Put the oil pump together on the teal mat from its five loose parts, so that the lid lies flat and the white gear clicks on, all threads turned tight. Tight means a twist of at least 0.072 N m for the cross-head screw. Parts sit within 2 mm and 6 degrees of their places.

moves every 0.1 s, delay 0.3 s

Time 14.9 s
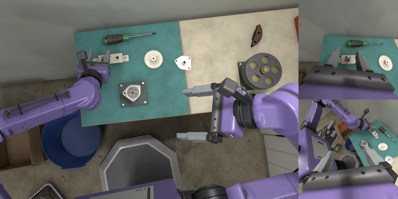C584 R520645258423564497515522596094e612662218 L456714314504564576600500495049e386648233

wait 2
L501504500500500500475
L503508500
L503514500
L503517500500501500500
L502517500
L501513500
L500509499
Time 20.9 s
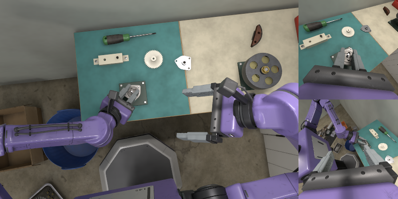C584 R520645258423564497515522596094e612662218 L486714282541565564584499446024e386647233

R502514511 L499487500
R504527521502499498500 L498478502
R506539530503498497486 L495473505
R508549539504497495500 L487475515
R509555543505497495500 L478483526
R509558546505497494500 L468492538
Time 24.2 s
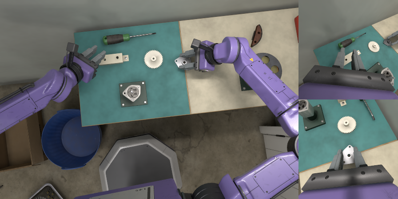C584 R530728310439579503504500600034e603661238 L457707313541565564584500446024e375647224

R500500500500500500466
hold
hold
hold
hold
hold
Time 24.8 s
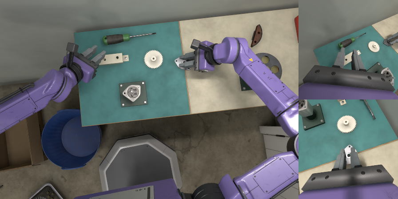C584 R530728310439579503505500600017e603661238 L457707313541565564584500446024e375647224

R499493499
R497486499500502500500
R493478497500507501500
R488476495500513501500
R485478493500519500500
R484481493500523500500
R483484493500525500500
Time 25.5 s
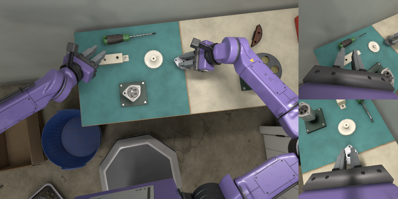C584 R528724309439579505509500600017e604661237 L457707313541565564584500446024e375647224

R483485493500525500500
R483486492500525500500
R483486492500525501500
R483487491500526501500
R483488491500526501500
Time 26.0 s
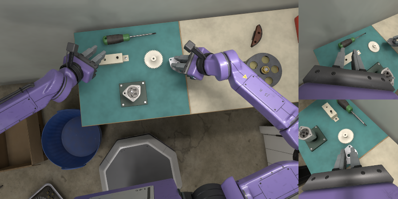C584 R522717307444579525540499592017e607661231 L457707313541565564584500446024e375647224

R483489491500526500500
R483489491500526500500
R483489491500526500500
R484489491500526500500
R484489491500526500500
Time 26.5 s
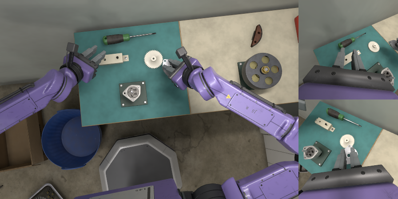C584 R515712303456579543570499571017e607659230 L457707313541565564584500446024e375647224

R484490490500526500500e477476525
R483490489500526500500e472474527
R483491488500526500500e467473528
R483491489501525500500e462470527
R483492489501525500500e459470525
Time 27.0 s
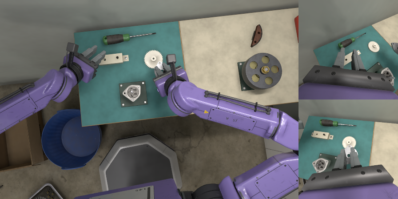C584 R508708299475579556591499541017e600650238 L457707313541565564584500446024e375647224

R483492488500525500500
R483492488500526501500
R483492487500526500500
R483493487500526500500
R483494486500525500500
